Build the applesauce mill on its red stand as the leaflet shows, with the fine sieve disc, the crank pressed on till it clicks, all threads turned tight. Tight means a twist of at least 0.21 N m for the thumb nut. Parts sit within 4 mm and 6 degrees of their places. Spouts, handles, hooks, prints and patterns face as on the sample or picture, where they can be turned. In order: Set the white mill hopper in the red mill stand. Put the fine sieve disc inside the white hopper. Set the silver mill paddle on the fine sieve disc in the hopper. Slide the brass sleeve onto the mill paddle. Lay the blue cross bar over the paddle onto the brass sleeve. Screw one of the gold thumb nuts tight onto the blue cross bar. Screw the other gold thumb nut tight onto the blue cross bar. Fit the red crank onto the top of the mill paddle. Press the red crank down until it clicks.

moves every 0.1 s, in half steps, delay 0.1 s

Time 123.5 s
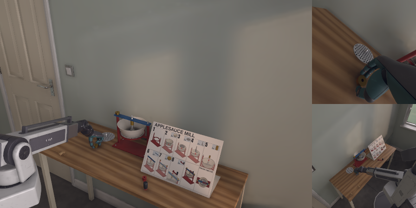C524 R403743621500600499557501582030t515524622i524569623m506569623r491531578l482532570e383685574

Rt500499500m501500500
Rt501505498i499497499m500497499r500499498l500500499
Rt501513496i498493499m500494498r500499496l501499497
Rt502517494i498492498m499492497l502499496
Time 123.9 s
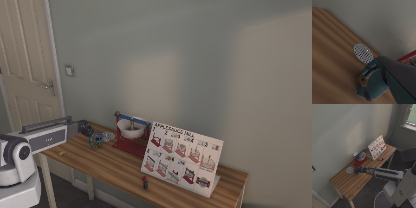C524 R403743621500600499557501582025t515526622i524566623m506566623r491531578l482532570e383685574

Ri499492498r500499496l502500496
Rt501514496i499491498m500492498r500499496l502500496
Rt501510497i499492498m500494498r500499496l501499496
Rr500499496l501499496
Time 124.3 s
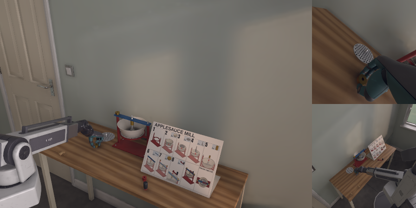C524 R403743621500600499557501582021t516529621i524566623m506565622r492530574l484531564e383685574

Ri499492499r500499496l500499496
R503484499t500511497r500499496
R503458499r500499496l500500498
R507432494500494500500r500499496l500501498
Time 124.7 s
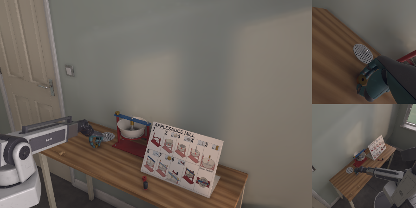C524 R403742621500600499557501582022t516528621i523566623m506564622r492529570l484530560e383684574

R516412488500486500500t501513496r500500496
R524400480502482501500t501514496i499492498m500494498l500501499
R528398477502482501500t501516495i499491498m500493498r500500497
R533398475500482500500t501517494i499490497m500492497r500500497
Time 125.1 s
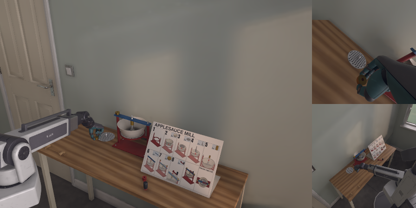C524 R405724618500600500550500586022t515528621i523565623m506564622r492528566l483531557e386669569

R541400472500482500500
R551408470500480500500t501517495r500501498
R562416469500480500500
R575428465500482500500
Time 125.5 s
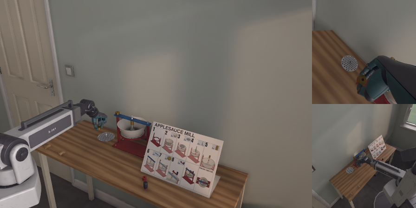C524 R413702612500600500537500593021t515528621i524565623m506564622r492528564l483531556e395651563

R585440461500482500500
R593450463499482502500
R599456470499486502500
R603460476500492500500
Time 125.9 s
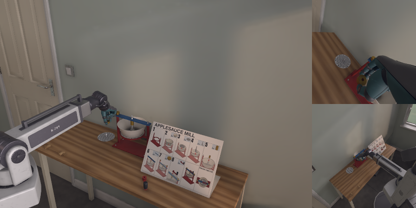C524 R431688604500600500524500597021t515528622i524565623m506564622r492529564l483531556e413640556

R605462481
R605464486
R607466491
R607474495
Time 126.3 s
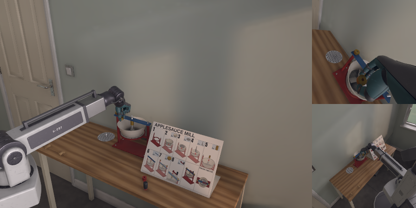C524 R453680600500600501520499598021t515528622i524565623m506564622r492529564l483531556e434633555

R609480501
R610494503
R609514507
R588522509
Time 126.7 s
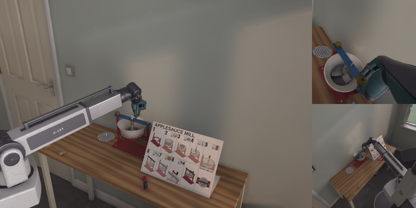C524 R477676600500600500520500598021t515528622i524565623m506564622r492529564l483531556e456629557

R556516507
R527508503
Rt502514496i499493499m500494498
Rt502512497i499494499m500495499
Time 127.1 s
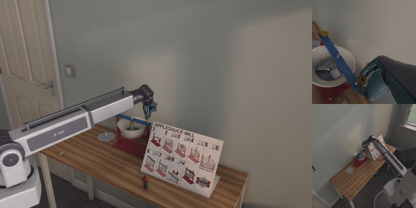C524 R490679601500600500520500598021t515528622i524565623m506564622r492529564l483531556e468632559

hold
Rt501511497m500495498
hold
hold
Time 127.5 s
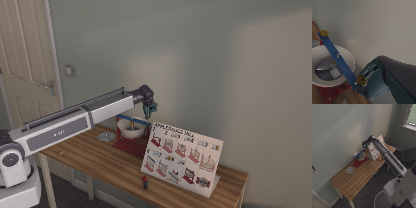C524 R490679601500600500521500598022t516528622i524565623m506564623r492529564l483531556e468632559

R504506502
R505514504
R505516504
R504516502
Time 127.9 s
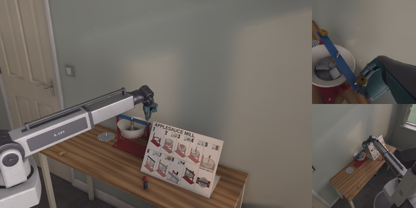C524 R491681602500600500521500598022t516528622i524565623m506564623r492529564l483531556e468633560

R502516501
R501516498
R501514498
R501512498
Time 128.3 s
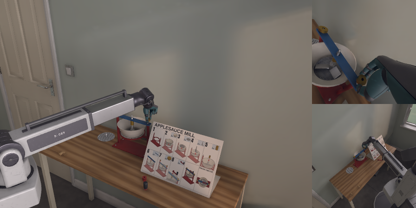C524 R491685602500600500521500598022t516528622i524565623m506564623r492529564l483531556e468636560

hold
hold
hold
R501502503t500509498i499495499m500496499
R501502507t500503500i500498500m500499500r500500499
